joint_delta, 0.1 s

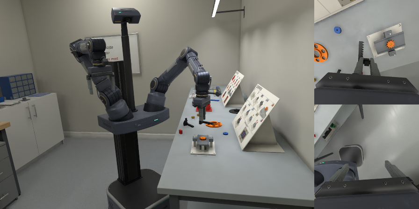R joints -4 -18 -8 106 -23 90 -4, 270 -343 328, 0 0 -100, 0 -100 0, 110. L joints -5 50 18 73 -35 70 48, 561 89 130, 0 0 -100, 24 -97 0, 19. Torso joints 499. Base. Camera 1302 -805 511, -76 60 -25, 63 78 -6

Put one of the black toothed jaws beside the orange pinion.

L494547535430470539298482 B500500500
